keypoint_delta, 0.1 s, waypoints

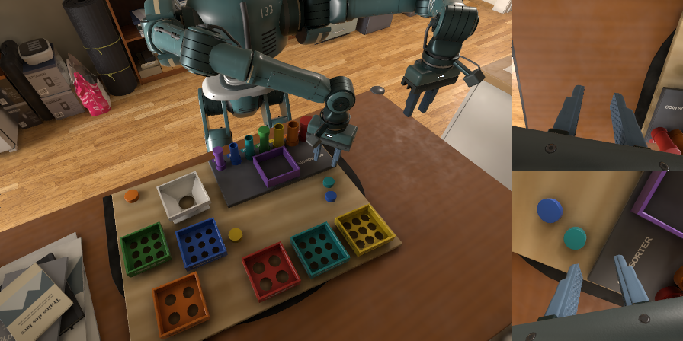R 159 601 527, -1 100 0, -88 -1 47, 39. L 375 486 580, 1 100 0, -95 1 -30, 33. Base. Camera 683, -4 77 63, 100 5 0

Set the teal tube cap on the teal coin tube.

R509535464501499500501499501 L499500500 B501500500
